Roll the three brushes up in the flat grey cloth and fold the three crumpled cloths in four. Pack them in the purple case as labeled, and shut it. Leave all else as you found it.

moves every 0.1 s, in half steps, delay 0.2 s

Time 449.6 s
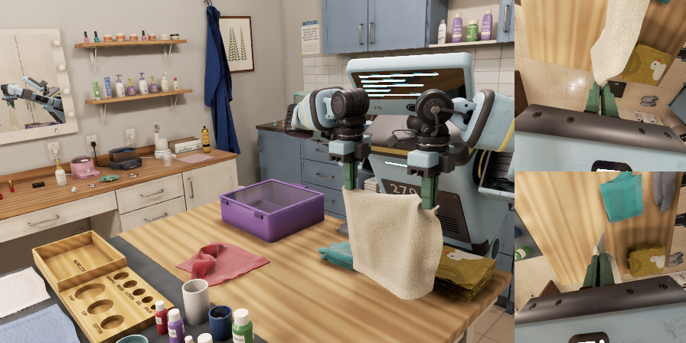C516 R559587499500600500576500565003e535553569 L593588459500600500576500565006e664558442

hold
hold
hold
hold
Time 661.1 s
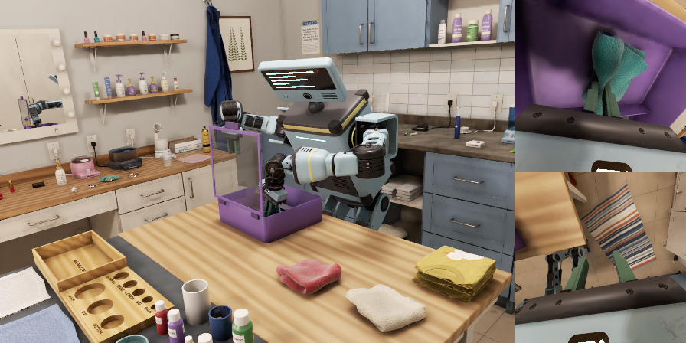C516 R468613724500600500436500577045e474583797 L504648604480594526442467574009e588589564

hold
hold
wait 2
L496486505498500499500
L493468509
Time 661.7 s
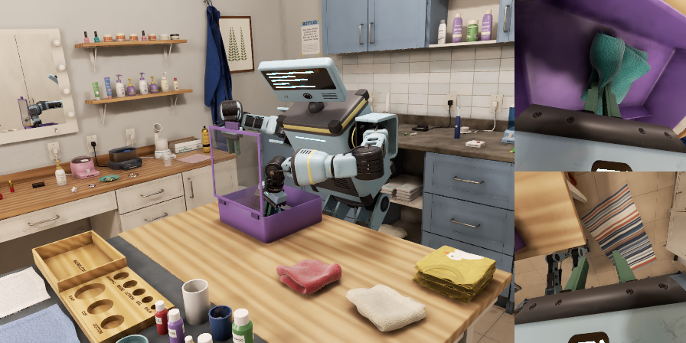C516 R468612724500600500436500577045e474583797 L503649605480594526442467574009e587590564

L491448515498502496500
L488434519495502494500e470458512
L483428525494502495500e464450517
L481430531494500495500e464452520
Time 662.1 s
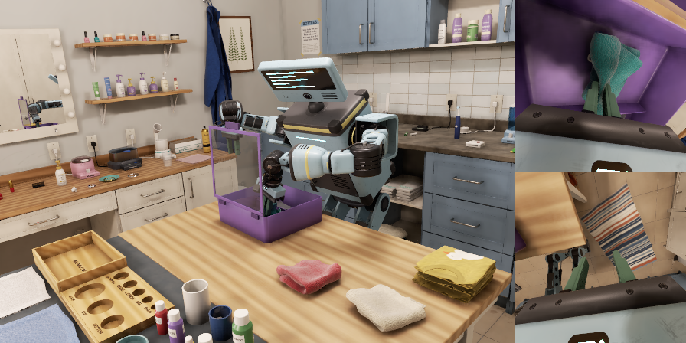C516 R468613724500600500436500577045e474583797 L502643607481595525441469575010e584587565

L478432531492500494500
L476436534492500494500
L475438539492500494500
L475438539492500494500
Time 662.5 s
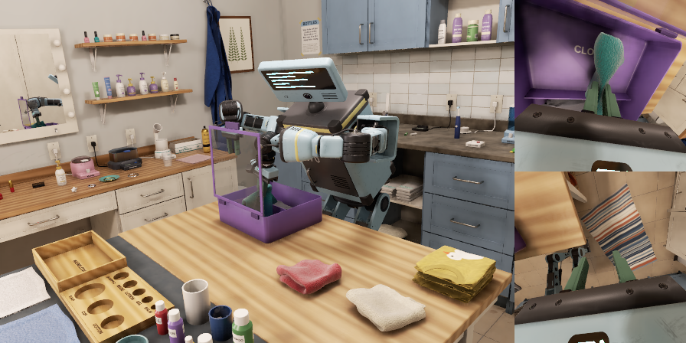C516 R468612724500600500436500577045e474583797 L498628613485597520441475577009e576576569

L474440540492500494500
L471442541494500495500
L470444542494500495500e459456549
L470446542492500497500
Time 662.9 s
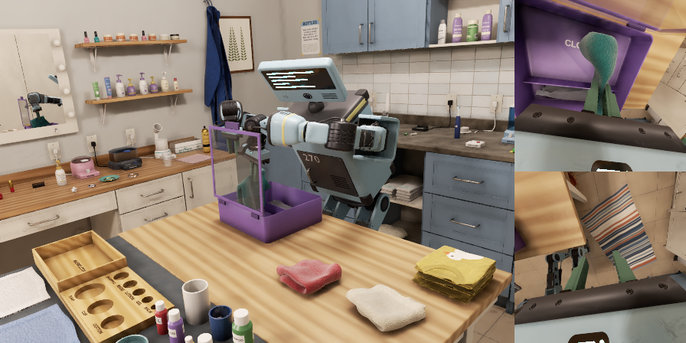C516 R468613724500600500436500577045e474583797 L493614621490598515440482578009e566568577

L469448547492500497500
L468454548494500495500
L462468552
L458482554
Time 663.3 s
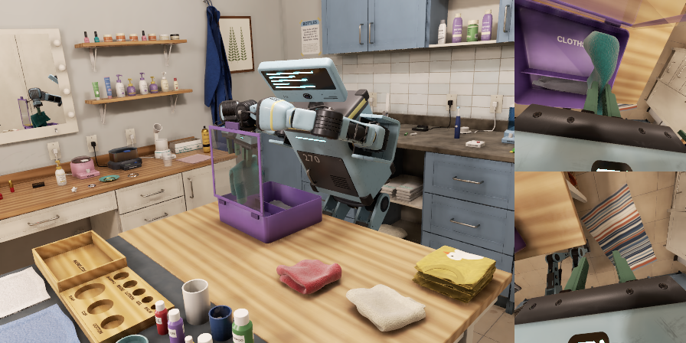C516 R468612724500600500436500577045e474583797 L486602631493599510439488579009e557560589

L457500553
L459516549
L472540536503500502500e478516526
L485560519506500505500e492526494
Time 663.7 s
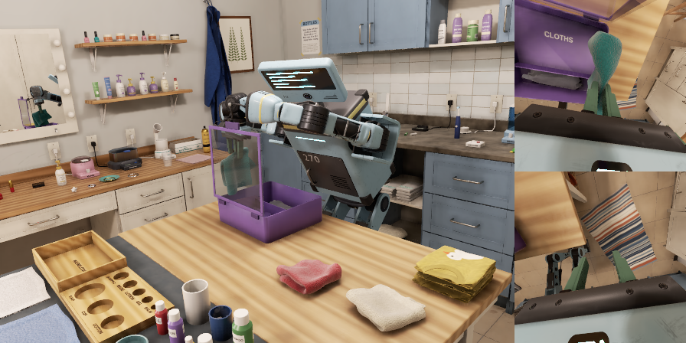C516 R468612724500600500436500577045e474583797 L477598642494599509439490579009e548558602

L500568497509500507500e509536462
L508570486509500507500
L511556483509500507500
L510538487508500506500
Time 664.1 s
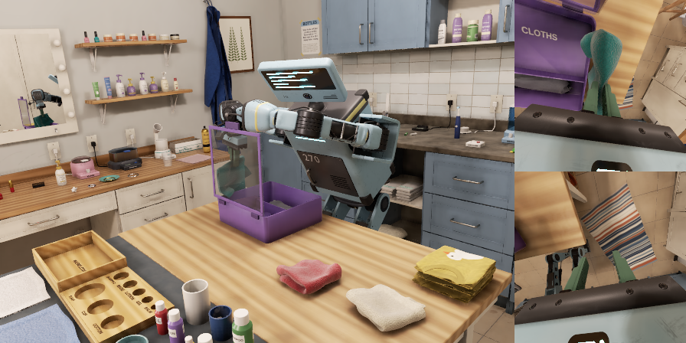C516 R468613724500600500436500577045e474583797 L474609647491599512440485578009e546563602

L506520492
hold
hold
hold
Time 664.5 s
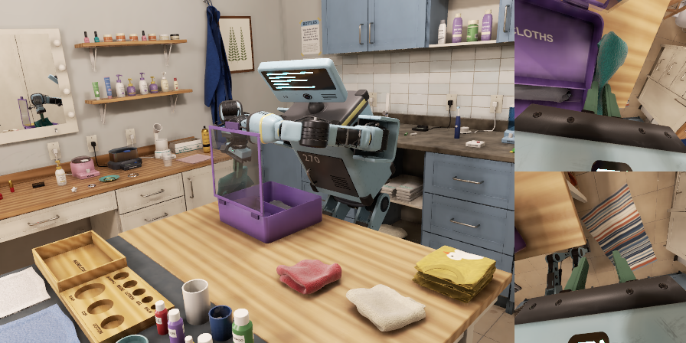C516 R468612724500600500436500577045e474584797 L476619644487598517440479577009e549569595

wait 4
L500500500502500501500
hold
hold
L501502496502500501500
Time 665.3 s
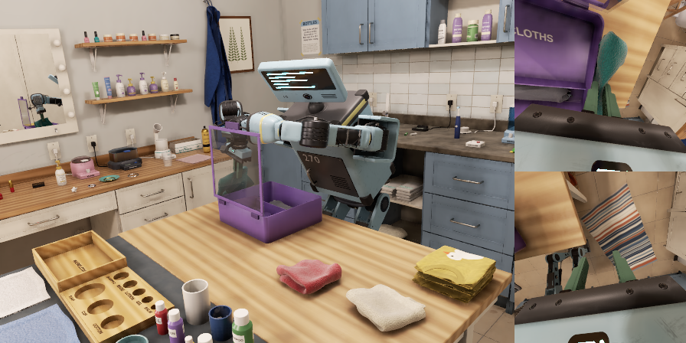C516 R468613724500600500436500577045e473584797 L476619644487598518440478577009e549569594

L505504491503500502500
L509508485505500504500
L513510480506500505500
L513514477506500505500
